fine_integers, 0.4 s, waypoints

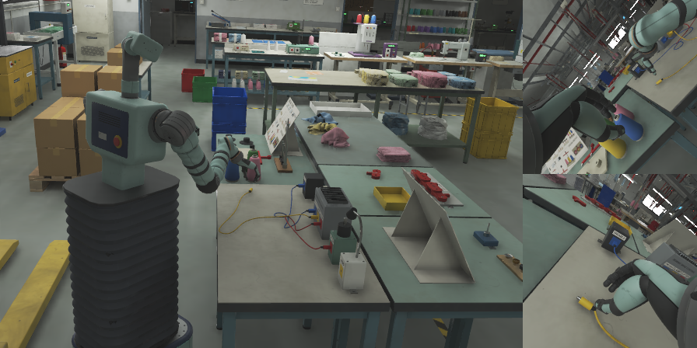R 553 -162 70, 24 6 -97, 46 -88 6, 25, tips 13 20 105, 18 58 106, 3 58 105. L 499 172 198, 30 -30 -91, -58 70 -42, 25, tips 13 -20 104, 18 -59 105, 3 -58 105. Base. Camera -1151 -1598 914, 73 59 -34, 64 -76 5
55306,-16165,7037,30241,7537,3889,2480,1273,2047,10459,1781,5803,10553,315,5771,10492,49942,17177,19845,-9926,27284,-5861,2519,1301,-2044,10442,1808,-5851,10536,346,-5794,10522,0,0,0

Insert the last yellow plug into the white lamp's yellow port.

56073,-16014,764,30583,7625,1097,2507,1289,2055,10460,1750,5752,10551,313,5765,10496,49909,17189,19862,-9922,27286,-5869,2544,1266,-1966,10507,1777,-5872,10546,349,-5787,10525,0,3,0
